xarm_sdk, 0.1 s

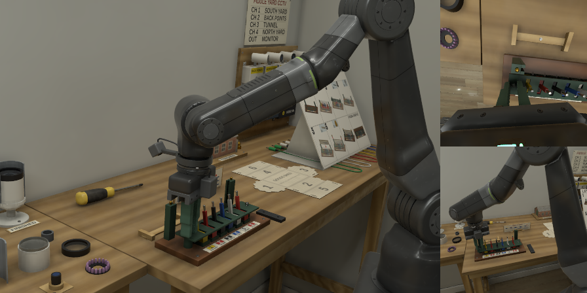R 482 257 54, 0 0 -100, -2 -100 0, 15. Base. Camera 104 1080 486, 36 -89 -28, -92 -39 8
arm.set_servo_cartesian([481.6, 256.9, 53.8, 180.0, -0.1, -1.4])
arm.set_gripper_position(114)
base.move(0.0, 0.0, 0.0)

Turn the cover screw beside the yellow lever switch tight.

arm.set_servo_cartesian([481.2, 256.9, 54.1, 180.0, 0.0, 25.6])
base.move(0.0, 0.1, 0.0)
